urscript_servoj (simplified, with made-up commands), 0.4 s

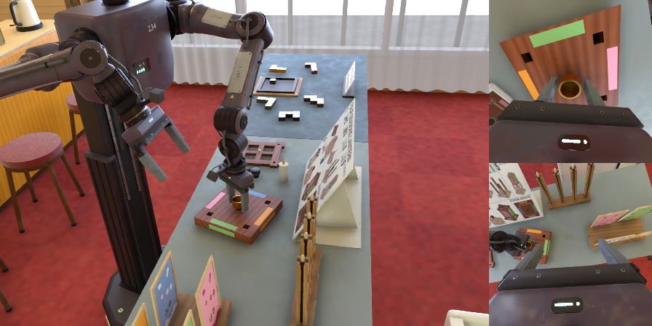R joints 13 94 4 141 -72 -5 -49, 420 -276 1154, 52 13 -84, 20 -98 -2, 110. L joints 89 0 -128 85 -52 2 -114, 416 -16 853, 0 0 -100, -94 34 0, 53. Torso joints 830. Base. Camera 1028 -928 1694, -45 71 -54, 86 50 -6
right: servoj([0.2243, 1.6361, 0.0671, 2.4687, -1.2564, -0.0863, -0.8541])
right: rq_move(0)
left: servoj([1.5514, -0.0060, -2.2338, 1.4850, -0.9095, 0.0274, -1.9829])
left: rq_move(131)
set_torso([0.830])
set_base([0.000, 0.000, 0.0000])

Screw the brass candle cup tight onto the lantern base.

left: servoj([1.4290, 0.0701, -2.0632, 1.4463, -1.0584, -0.0797, -1.2844])
set_base([0.000, 0.000, 0.0003])
